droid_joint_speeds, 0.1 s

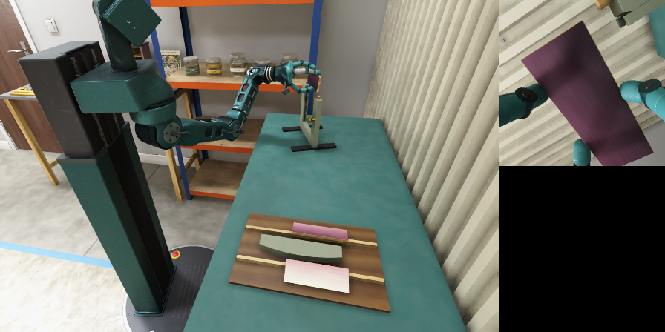R joints -59 61 71 -99 -81 -68, 594 413 300, 99 8 -12, -13 87 -48, 73, tips 0 -44 152, 42 24 152, -36 21 151. Torso joints 446. Base. Camera 380 -716 637, -5 82 -57, 100 3 -4

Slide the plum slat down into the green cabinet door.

[0.02, -0.19, -0.17, -0.29, 0.16, 0.59, 0.61, 0.000, 0.000, 0.000, 0.000, 0.000, 0.000, 0.000, 0.000, 0.000, 0.000, 0.000, 0.000, 0.00]
